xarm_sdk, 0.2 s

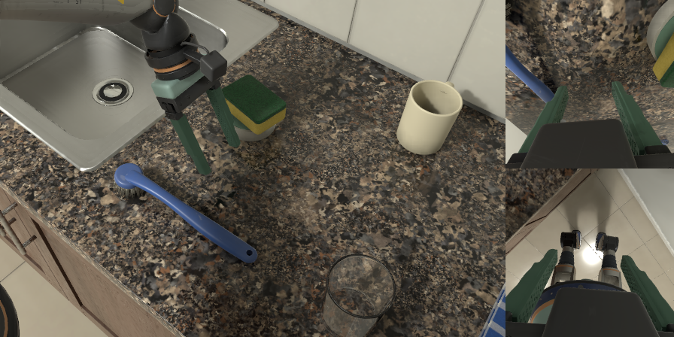R 347 18 243, 0 0 -100, 0 -100 0, 80. L 276 561 66, 31 -29 -90, 71 71 2, 55. Camera 252 81 634, 10 61 -78, 99 -12 3
right.set_servo_cartesian([347.1, 17.6, 242.6, -180.0, 0.0, 0.0])
right.set_gripper_position(850)
left.set_servo_cartesian([275.8, 560.9, 66.2, 178.9, 25.2, 134.6])
left.set_gripper_position(584)

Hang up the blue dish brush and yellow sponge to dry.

right.set_servo_cartesian([347.1, 17.7, 242.5, -180.0, 0.0, 0.0])
